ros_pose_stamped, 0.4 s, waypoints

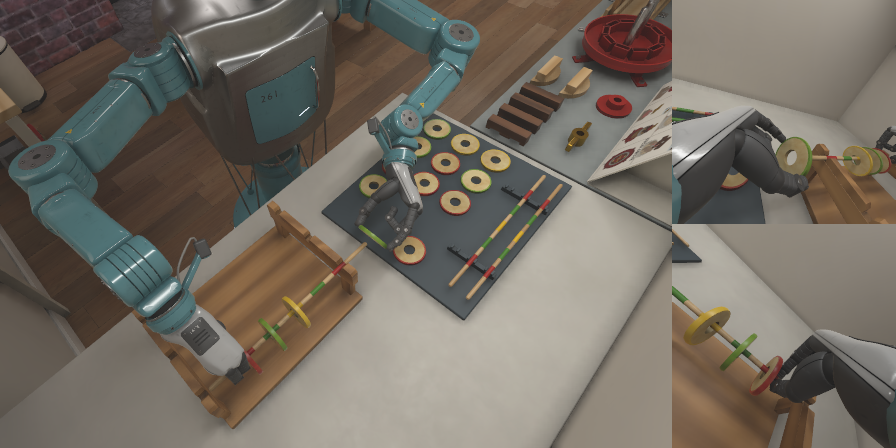R 661 -426 105, 0 0 -100, 99 12 0, 0, tips 16 37 124, 16 56 125, 6 44 67. L 621 -101 103, 11 -91 -39, -99 -12 0, 40, tips 15 -9 125, 15 -84 126, 6 -43 67. Base. Camera 921 -379 742, -47 30 -83, 62 78 -7
right_pose: {position: {x: 0.6606, y: -0.4256, z: 0.1046}, orientation: {x: 0.663, y: 0.749, z: 0.000, w: 0.002}}
right_gripper: {position: 0.0000}
right_thumb: {thumb_x: 0.0158, thumb_y: 0.0370, thumb_z: 0.1243}
right_index: {index_x: 0.0163, index_y: 0.0557, index_z: 0.1253}
right_middle: {middle_x: 0.0061, middle_y: 0.0440, middle_z: 0.0669}
left_pose: {position: {x: 0.6215, y: -0.1013, z: 0.1029}, orientation: {x: 0.625, y: -0.553, z: 0.412, w: 0.366}}
left_gripper: {position: 0.0400}
left_thumb: {thumb_x: 0.0155, thumb_y: -0.0087, thumb_z: 0.1245}
left_index: {index_x: 0.0150, index_y: -0.0841, index_z: 0.1255}
left_middle: {middle_x: 0.0064, middle_y: -0.0434, middle_z: 0.0667}
base: {forward: 0.0000, left: 0.0000, turn_left: 0.000}

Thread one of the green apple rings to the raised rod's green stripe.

right_pose: {position: {x: 0.6605, y: -0.4256, z: 0.1048}, orientation: {x: 0.662, y: 0.749, z: -0.001, w: 0.002}}
right_thumb: {thumb_x: 0.0162, thumb_y: 0.0421, thumb_z: 0.1227}
right_index: {index_x: 0.0170, index_y: 0.0508, index_z: 0.1237}
right_middle: {middle_x: 0.0060, middle_y: 0.0439, middle_z: 0.0666}
left_pose: {position: {x: 0.6247, y: -0.1304, z: 0.1030}, orientation: {x: 0.603, y: -0.531, z: 0.445, w: 0.395}}
left_gripper: {position: 0.0253}
left_thumb: {thumb_x: 0.0154, thumb_y: -0.0131, thumb_z: 0.1245}
left_index: {index_x: 0.0153, index_y: -0.0803, index_z: 0.1255}
left_middle: {middle_x: 0.0064, middle_y: -0.0434, middle_z: 0.0671}
base: {forward: 0.0000, left: 0.0001, turn_left: 0.000}
